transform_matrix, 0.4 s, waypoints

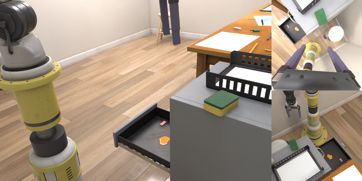R 251 -318 958, 9 -5 -99, -65 -76 -2, 80. Camera -274 -661 1123, 65 60 -46, 65 -76 -7
matrix: 0.756 -0.648 0.088 0.251 -0.647 -0.761 -0.049 -0.318 0.099 -0.020 -0.995 0.958; gripper: 0.080

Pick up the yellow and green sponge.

matrix: 0.767 -0.414 0.491 0.310 -0.445 -0.894 -0.058 -0.377 0.463 -0.174 -0.869 0.876
